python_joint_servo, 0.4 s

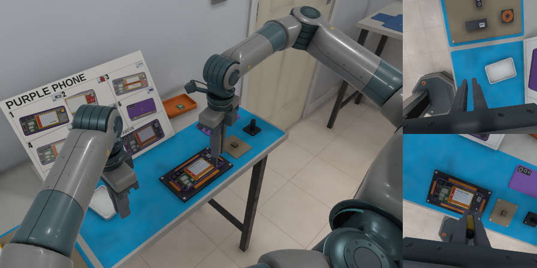R joints 105 10 -93 105 -76 86 -97, 496 60 930, 0 0 -100, 19 -98 0, 14. L joints 101 64 -87 116 -80 99 -39, 513 372 940, 0 0 -100, 100 -2 0, 13. Torso joints 580. Base. Camera 83 537 1545, 53 -53 -66, -70 -71 0
right.servo_j([1.834, 0.170, -1.619, 1.824, -1.323, 1.503, -1.695])
right.gripper.move(0.014)
left.servo_j([1.770, 1.124, -1.522, 2.017, -1.398, 1.737, -0.684])
left.gripper.move(0.013)
torso.move(0.580)
base.move(0.000, 0.000, 0.000)

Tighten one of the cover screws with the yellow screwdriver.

right.servo_j([1.800, 0.166, -1.596, 1.825, -1.354, 1.533, -2.219])
right.gripper.move(0.000)
left.servo_j([1.771, 1.124, -1.522, 2.016, -1.397, 1.737, -0.685])
